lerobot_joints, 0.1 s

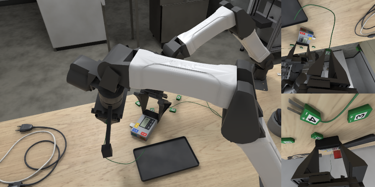R joints 38 44 71 30 65 -31, 464 85 24, 14 65 -75, -98 21 0, 64. L joints 1 36 52 73 64 -76, 548 259 153, 30 -44 -85, 95 21 22, 15. Camera 321 612 627, 24 -70 -67, -95 -30 -3
{"right_j1.pos": 38.3, "right_j2.pos": 44.5, "right_j3.pos": 71.1, "right_j4.pos": 30.0, "right_j5.pos": 64.8, "right_j6.pos": -31.4, "right_grip.pos": 85, "left_j1.pos": 0.7, "left_j2.pos": 35.7, "left_j3.pos": 52.1, "left_j4.pos": 72.7, "left_j5.pos": 64.4, "left_j6.pos": -75.5, "left_grip.pos": 20}

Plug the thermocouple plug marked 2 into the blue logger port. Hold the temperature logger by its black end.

{"right_j1.pos": 38.3, "right_j2.pos": 44.5, "right_j3.pos": 71.1, "right_j4.pos": 30.0, "right_j5.pos": 64.8, "right_j6.pos": -31.4, "right_grip.pos": 71, "left_j1.pos": 0.7, "left_j2.pos": 39.1, "left_j3.pos": 52.0, "left_j4.pos": 73.8, "left_j5.pos": 64.1, "left_j6.pos": -82.5, "left_grip.pos": 6}
